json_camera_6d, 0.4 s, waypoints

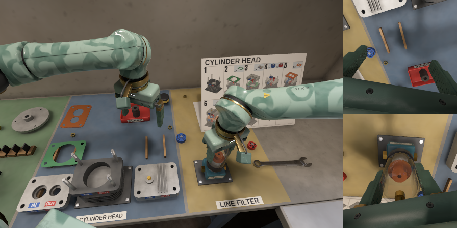R 146 126 519, 1 68 73, -92 29 -25, 54. L -89 8 513, 0 69 73, -92 -28 26, 110. Base. Head 19 47. Camera 584, 0 -68 -73
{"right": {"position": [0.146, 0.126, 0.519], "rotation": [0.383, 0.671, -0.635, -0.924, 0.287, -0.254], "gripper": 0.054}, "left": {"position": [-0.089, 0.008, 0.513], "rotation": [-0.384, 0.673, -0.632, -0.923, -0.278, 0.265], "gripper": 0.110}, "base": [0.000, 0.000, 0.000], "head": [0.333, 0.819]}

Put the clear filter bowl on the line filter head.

{"right": {"position": [0.146, 0.134, 0.527], "rotation": [0.384, 0.670, -0.636, -0.923, 0.286, -0.256], "gripper": 0.044}, "left": {"position": [-0.089, 0.008, 0.513], "rotation": [-0.384, 0.673, -0.632, -0.923, -0.278, 0.265], "gripper": 0.110}, "base": [0.000, 0.000, 0.000], "head": [0.331, 0.818]}
